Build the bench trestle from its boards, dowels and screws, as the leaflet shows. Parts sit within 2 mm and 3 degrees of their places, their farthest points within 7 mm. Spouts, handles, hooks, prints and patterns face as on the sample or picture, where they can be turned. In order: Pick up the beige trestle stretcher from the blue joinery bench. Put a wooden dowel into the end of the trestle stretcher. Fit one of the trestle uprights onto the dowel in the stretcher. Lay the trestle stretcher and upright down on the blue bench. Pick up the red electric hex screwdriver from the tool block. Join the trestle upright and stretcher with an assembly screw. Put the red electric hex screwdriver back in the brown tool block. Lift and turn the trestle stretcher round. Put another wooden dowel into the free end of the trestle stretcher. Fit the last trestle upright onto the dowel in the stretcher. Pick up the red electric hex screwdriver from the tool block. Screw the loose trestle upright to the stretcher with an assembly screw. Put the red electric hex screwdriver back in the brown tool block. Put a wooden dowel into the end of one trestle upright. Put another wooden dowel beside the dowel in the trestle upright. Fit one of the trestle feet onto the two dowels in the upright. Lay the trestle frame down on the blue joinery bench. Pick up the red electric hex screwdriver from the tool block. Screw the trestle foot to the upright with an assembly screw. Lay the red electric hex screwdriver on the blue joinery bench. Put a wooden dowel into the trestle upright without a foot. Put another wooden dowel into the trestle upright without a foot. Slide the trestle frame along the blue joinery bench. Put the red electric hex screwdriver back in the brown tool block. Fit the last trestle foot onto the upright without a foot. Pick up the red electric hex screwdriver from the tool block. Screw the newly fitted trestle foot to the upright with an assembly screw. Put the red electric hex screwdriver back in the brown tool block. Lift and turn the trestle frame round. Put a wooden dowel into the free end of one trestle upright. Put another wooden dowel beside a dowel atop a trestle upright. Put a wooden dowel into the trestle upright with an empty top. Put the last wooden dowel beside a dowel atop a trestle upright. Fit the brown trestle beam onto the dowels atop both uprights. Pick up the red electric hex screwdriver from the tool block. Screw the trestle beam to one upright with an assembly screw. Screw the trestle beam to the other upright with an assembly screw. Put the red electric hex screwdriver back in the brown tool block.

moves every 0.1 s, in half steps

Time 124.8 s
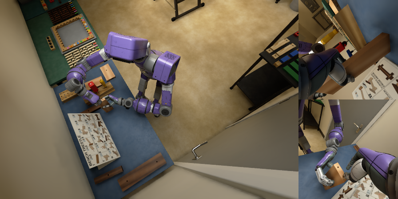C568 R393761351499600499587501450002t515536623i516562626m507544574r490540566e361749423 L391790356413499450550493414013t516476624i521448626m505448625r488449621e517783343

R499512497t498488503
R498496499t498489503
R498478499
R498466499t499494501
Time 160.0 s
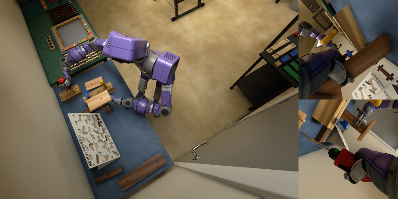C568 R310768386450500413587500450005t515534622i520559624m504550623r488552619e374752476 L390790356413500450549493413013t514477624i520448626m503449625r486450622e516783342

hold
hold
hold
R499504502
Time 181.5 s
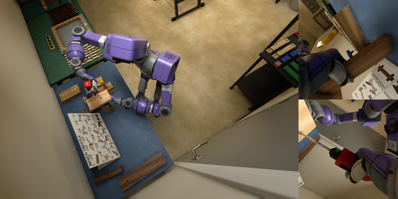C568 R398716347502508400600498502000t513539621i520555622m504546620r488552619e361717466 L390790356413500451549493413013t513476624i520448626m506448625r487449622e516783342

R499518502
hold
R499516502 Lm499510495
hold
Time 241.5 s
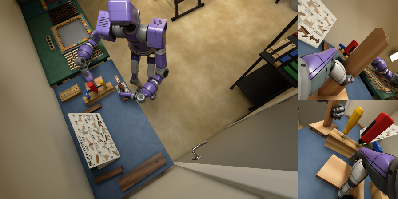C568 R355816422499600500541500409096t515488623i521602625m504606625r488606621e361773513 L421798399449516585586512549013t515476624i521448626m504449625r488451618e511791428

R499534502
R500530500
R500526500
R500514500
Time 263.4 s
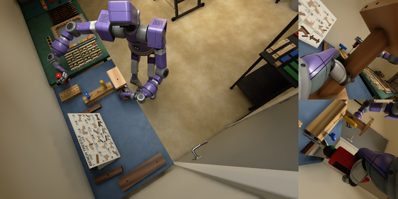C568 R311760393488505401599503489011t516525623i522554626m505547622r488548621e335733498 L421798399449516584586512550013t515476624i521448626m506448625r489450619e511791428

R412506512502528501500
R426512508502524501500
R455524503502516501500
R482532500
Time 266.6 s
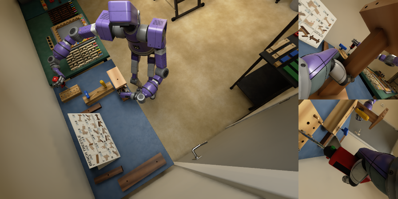C568 R300769390474506404597504474012t515524623i521555626m505547622r488548621e337743493 L421798399449516584586513550013t515476624i521448626m505448625r488450619e511791428

hold
hold
Lm500511494r501507496
hold
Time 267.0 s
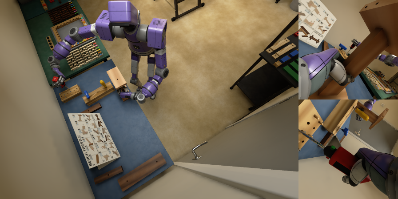C568 R300769390474506404597504474012t516524623i521555626m505547622r488548621e337743493 L421798399449516584586513549013t515476624i521448626m503449625r488451619e511791428

hold
hold
hold
hold
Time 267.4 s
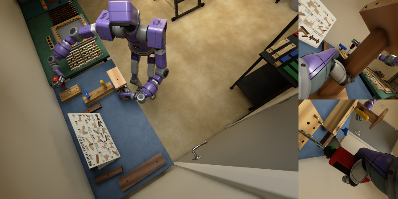C568 R300769390474506404597504474012t516524623i521555626m505547622r488548621e337743493 L421798399449516584586513549013t515476624i521448626m502449625r488451619e511791428

hold
Lt504447472m503511493
hold
hold
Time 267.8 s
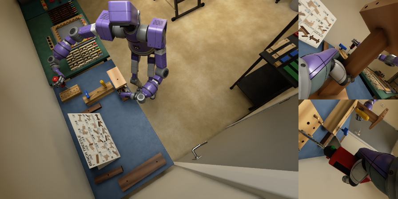C568 R300769390474506404597504474012t516524623i521555626m505547622r488548621e337743493 L421798399449516584586513549013t516476624i521448626m506449625r488451619e511791428

Lm499509495
hold
hold
hold
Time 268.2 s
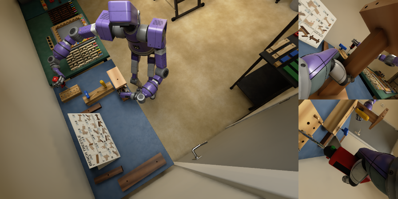C568 R300769390474506404597504474012t516524623i521555626m505547622r488548621e337743493 L421798399449516584586513549013t515476624i521448626m504449625r488451619e511791428

hold
hold
hold
hold
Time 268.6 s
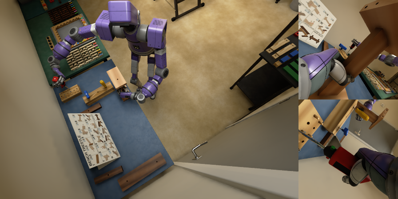C568 R300769390474506404597504474012t516524623i521555626m505547622r488548621e337743493 L421798399449516584586513549013t515476624i521448626m504449625r488451619e511791428

Ri499484494r500499499
hold
hold
R499494502
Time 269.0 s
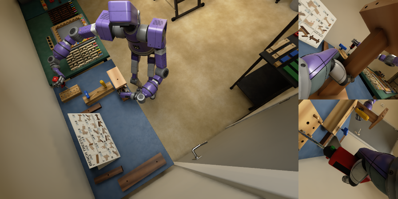C568 R300769390474506404597504474013t516524623i523555626m505547622r488548621e337743493 L421798399449516584586513549013t515476624i521448626m504449625r488451619e511791428

R499482502
R500468500r499500500
R501460498
R500450500
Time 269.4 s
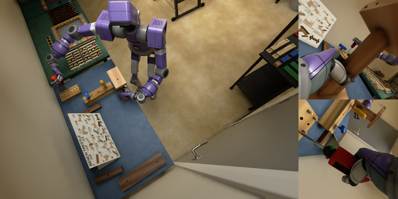C568 R300762390474505404597504474012t516524623i523555626m505547622r487548621e336739495 L421798399449516585586513549013t515476624i521448626m504449625r488451619e511791428

R503442499
R511430497500494500500t502513498i497483493r501498500
R523424494500486500500
R547430493500476500500
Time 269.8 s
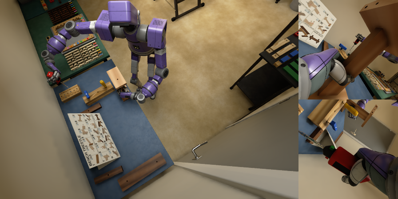C568 R304748389481505402598504481012t517523624i524554626m505547622r487548622e335731496 L421798399449516585586513549013t515476624i521448626m504449625r488451619e511791428

R567434493500468500500
R582438494501462498500
R587444494501462498500
R590450496501464498500
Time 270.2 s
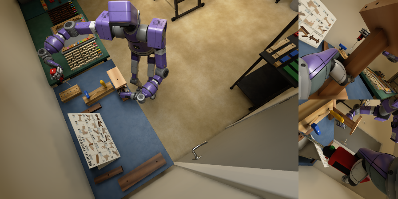C568 R322735388507505400600503507012t517523624i524554626m505547622r487549622e334729494 L421798399449516585586513549013t515476624i521448626m504449625r488451619e511791428

R595452496500464500500r501497498
R598456500500464500500
R597458501501464498500
R597458501501464498500i496483493r500499500
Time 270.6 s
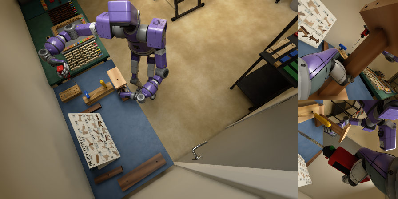C568 R344726388533505406594503533012t517523624i524553626m505547622r488548621e334731490 L421798399449516585586513549013t515476624i521448626m504449625r488451619e511791428

R597458501501464498500
R597460501503464499500 Lt503447472r502507496
R596460503501464498500t500515497i490483492r500496498
R598458502501462498500
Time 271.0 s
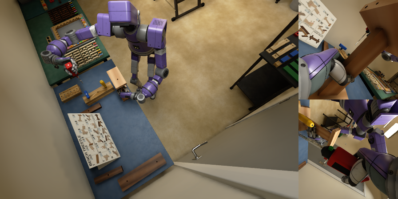C568 R366717389556505417583501556012t517523623i528552625m505547622r487549621e335736481 L421798399449516585586513549013t515476624i521448626m504449625r489451619e511791428

R597460501501464498500 Lr500506497
R598458502499462497500
R598458502499462497500t502515498
R599458501501462498500
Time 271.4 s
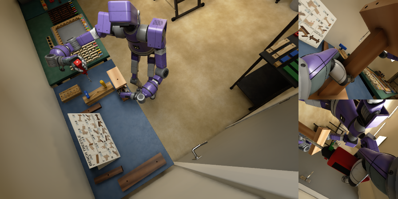C568 R388708390577503436564500577012t517523623i527551625m505547622r487548621e338739465 L421798399449516585586513549013t515476624i521448626m504449625r488451619e511791428

R598460500501464498500 Lr502507496
R599460501499464497500
R599460501499464497500
R591462499499466497500r501496498 Lr500505497
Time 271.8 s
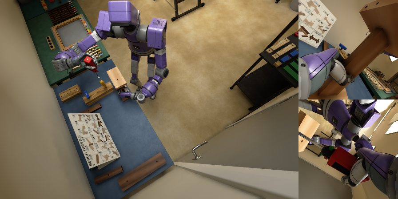C568 R409700391591502459541500591012t518522623i527551625m505547622r487548621e345739446 L421798399449516585586513549013t515476624i521448626m504449625r489451619e511791428

R584466499499470497500
R568472500499476497500
R547480500501482498500
R522490498
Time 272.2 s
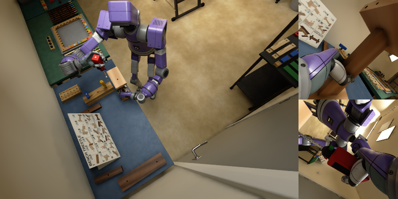C568 R423695391597500475525499597012t518522623i527551625m505547622r488547621e354737433 L421798399449516585586513549013t515476624i521448626m504449625r488450619e511791428

R505496498500498500500
hold
hold
hold
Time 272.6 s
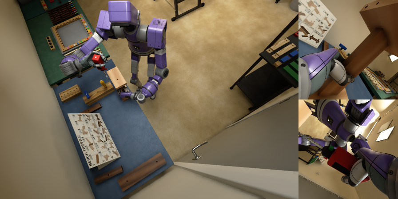C568 R423694391597500475525499597012t518522623i527551625m505547622r488547621e355736432 L421798399449516585586512549013t515476624i521448626m504449625r488450619e511791428

R500500500499500502500i493485493
R504500500
R521502502500500500500
R538504505504500497500i499487495r501499500
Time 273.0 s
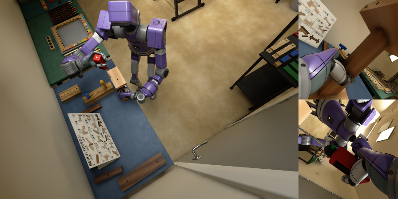C568 R426695392597499475525499597011t518523623i520552624m505547622r488545620e355737432 L421798399449516585586512549013t515476624i521448626m504449625r488450619e511791428

R554504506504500497500i500488496
R556506505504500497500
R543512505504500497500
R523518503
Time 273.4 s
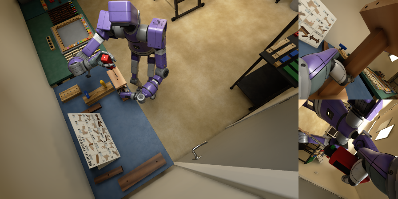C568 R436697392597498475525496597013t518524623i521555626m505547622r489547621e358740430 L421798399449516585586513549013t515476624i521448626m504449625r488450619e511791428

R511520501
R504518500500500500500
R500510500t500514498i499484494r500499500
hold
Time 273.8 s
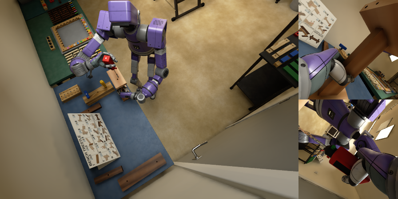C568 R437699393597497475525496597013t516523624i521555626m505547622r488547621e358742431 L421798399449516584586512550013t515476624i521448626m504449625r488450619e511791428

hold
hold
hold
R498498499
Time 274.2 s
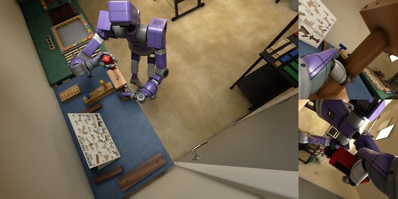C568 R437699393597498475525496597013t516523624i521555626m505547622r488547621e358742431 L421798399449516584586512550013t515476624i521448626m504449625r488450619e511791428

R499490497
R499484497
R500480500
hold
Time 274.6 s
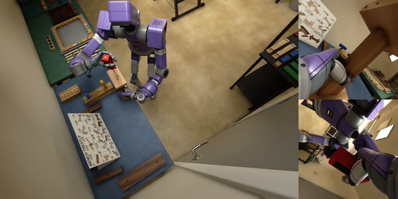C568 R437696393597497475525496597013t517523624i522555626m505547622r488547621e358740430 L421798399449516585586512549013t515476624i521448626m504449625r488450619e511791428

hold
hold
R498508499494500503500
R498516499490500506500
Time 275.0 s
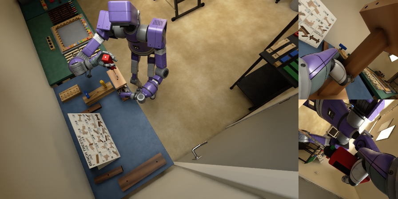C568 R437697392597498475525499597013t517523624i522555626m505547622r488547621e358740430 L421798399449516585586512549013t515476624i521448626m504449625r488450619e511791428

R498522499493502505500
R500520500
R500512500499500502500
hold
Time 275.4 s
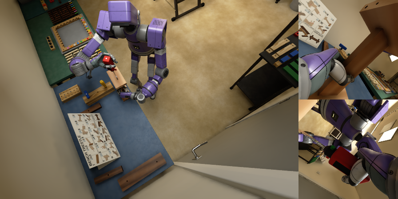C568 R437701393597498474526502597013t517523624i522555626m505547622r488547621e358742431 L421798399449516585586512549013t515476624i521448626m504449625r488450619e511791428

hold
hold
R500508500
R500516500
R500516500
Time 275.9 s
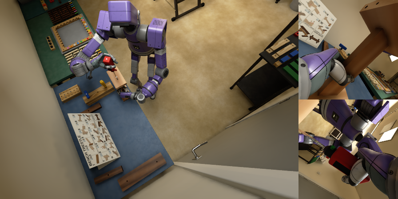C568 R437702392597499474526502597013t517523624i522555626m505547622r488547621e358743432 L421798399449516585586512549013t515476624i521448626m504449625r488450619e511791428

R500512500
R500510500
R500510500
hold
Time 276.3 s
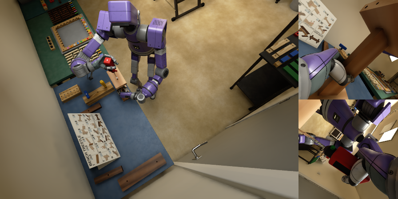C568 R437705393597498474526502597013t517523624i522555626m505547622r488547621e358744432 L421798399449516585586512549013t515476624i521448626m504449625r488450619e511791428

hold
hold
Rt501527492i497473486m500496498r500497498 L500506500
R499500497t504543481i497465479m501491495r501495497 L500508500
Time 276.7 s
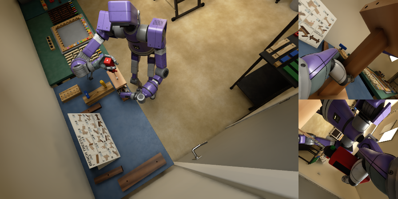C568 R437705393597499474526502597011t516524623i521554626m504547622r488547621e358744433 L421798399449516585586512549013t515476624i521448626m504449625r488450619e511791428

R499506497t505546478i497464477m501491495r501494497
R499514497t504543480i497467480m501495497r501495498
R499516497i498470482
R499518497i498471483
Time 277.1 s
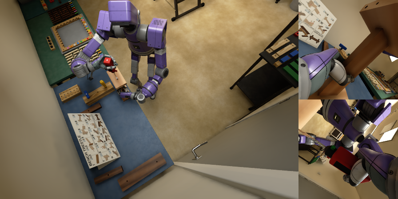C568 R437705393597499474526502597002t515528622i520551624m505540618r488546620e358744433 L421798399449516584586513550013t515476624i521448626m504449625r488450619e511791428

R498520495t507544478i498473485m500499500r501496498
L500508500
R500520496
R500520496
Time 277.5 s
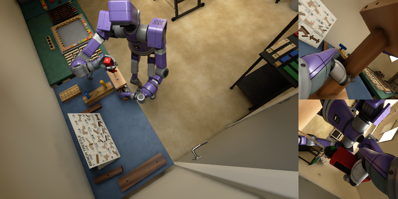C568 R437706393597500475525502597002t514529622i520551624m505540619r489546620e358744433 L421798399449516584586513550013t515476624i521448626m504449625r488450619e511791428

R498520495
hold
R499520493
Lt502447472i496538475m501508496
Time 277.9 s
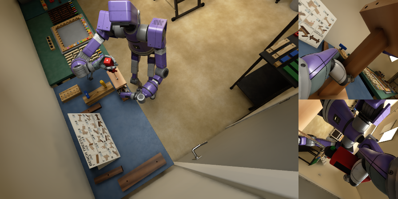C568 R437707393597500475525501597002t514529622i520551624m505540619r489546620e358744433 L421798399449516584586513550013t515476624i521448626m504449625r488450619e511791428

R498520495
hold
R498520495
hold
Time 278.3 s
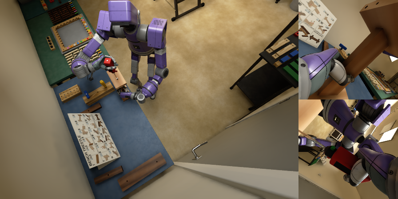C568 R437707393597500475525501597002t514529622i520551624m505540619r489546620e358745433 L421798399449516584586512550013t515476624i521448626m505448625r488450619e511791428

hold
hold
hold
hold
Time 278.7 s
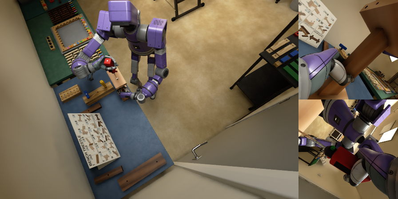C568 R437708393597500476524501597002t514529622i520551624m505540619r489546620e358745433 L421798399449516584586512550013t515476624i521448626m505448625r488450619e511791428

hold
hold
hold
R500510496
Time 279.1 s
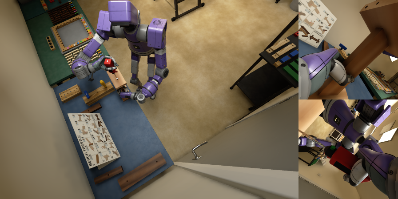C568 R437708393597500476524501597002t515529622i521551624m505540619r489546620e358745433 L421798399449516585586512550013t515476624i521448626m505448625r488450619e511791428

hold
R500510496
R499512493
R499516493
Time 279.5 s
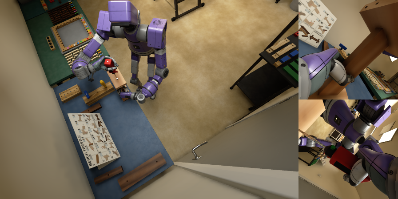C568 R437709393597500476524501597001t515529622i521551624m505540619r489546620e358746433 L421798399449516585586512549013t515476624i521448626m505448625r488450619e511791428

R499516493t506542479m500499499r500497498
hold
R499516493
hold
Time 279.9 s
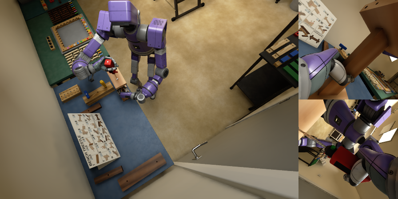C568 R437710392597500477523501597000t515530621i521551624m505539618r488545619e358746433 L421798399449516585586512549013t515476624i521448626m505448625r488450619e511791428

R500514496
R500514496
R498514495
R498514495
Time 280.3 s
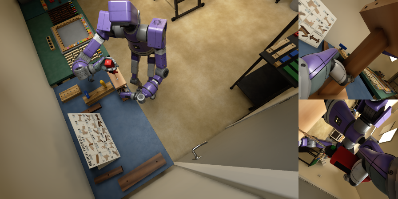C568 R437710392597500477523501597000t515530621i521551624m505539618r488545619e358746433 L421798399449516585586512549013t515476624i521448626m505448625r488450619e511791428

R498514495
R498516495t506540480i498472485r500498500
hold
hold
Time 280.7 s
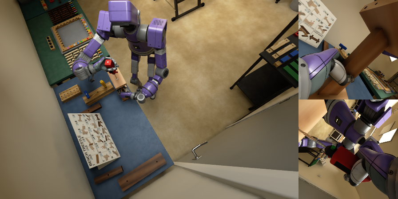C568 R437711392597500477523502597000t514531621i520551624m505539618r488546620e358746433 L421798399449516585586512549013t515476624i521448626m505448625r488450619e511791427

R499514493r501496498
R499516493
hold
hold
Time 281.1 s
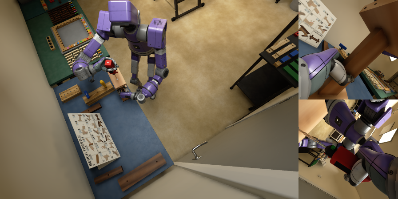C568 R437711392597500477523502597000t514531621i520551624m505539618r488545619e358747433 L421798399450516585586512549013t515476624i521448626m505448625r488450619e511791427

R498516495
hold
R498516495
R499516493
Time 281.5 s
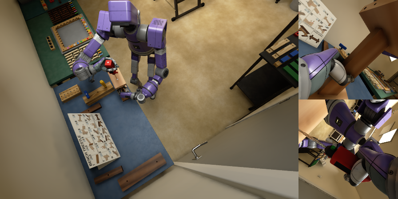C568 R437712392597500477523502597000t514531621i520551624m505540618r488545619e358747433 L421798399450516585586512549013t515476624i521448626m505448625r488450619e511791427

hold
R499516493
L498508499
R501516494
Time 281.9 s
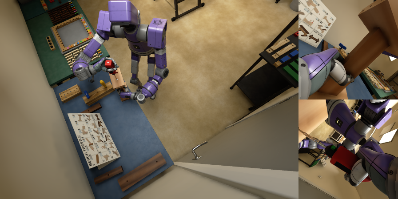C568 R437712392597501478522502597000t514532620i521551624m505540618r488545619e358747433 L422798399450516585587512548013t515476624i521448626m505448626r488448619e511791427

R501518494
hold
R499520493
hold
R499522493
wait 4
R498512495499502493500 Lt504448473r501508496
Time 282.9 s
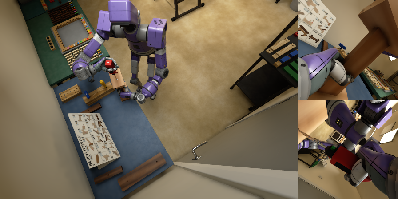C568 R437712393597502477523503597000t513532620i520551624m505540618r488545619e358746433 L422798399450516585587512548013t515476624i521447626m505448626r488448619e511791427

R498504499501494494500
R499500502500486491500
R500500504499482493500
R501500503500488496500 L498506499
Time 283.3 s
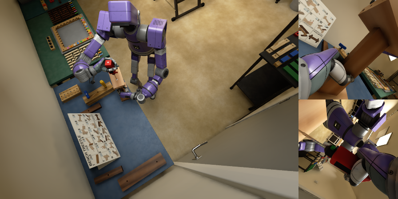C568 R436712394599501488512502599000t514532621i521551624m505540618r488545619e361746430 L421798399450516585587512548013t515476624i521448626m505448626r488448619e511791427

R503502499500496496500 L498504499
R500502500
R500502500
hold
